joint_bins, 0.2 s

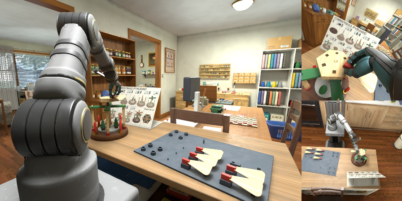R joints -39 31 -4 77 -12 29 53, 547 364 1079, 3 38 -92, 100 0 4, 17, tips 13 25 105, 20 54 105, 5 54 105. Torso joints 578. Base. Camera -77 -289 1190, 83 53 -16, 54 -84 0

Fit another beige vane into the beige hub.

129 126 129 123 129 135 126 54 128 128 128 128 128 128 128 128 128 128 128 128 128
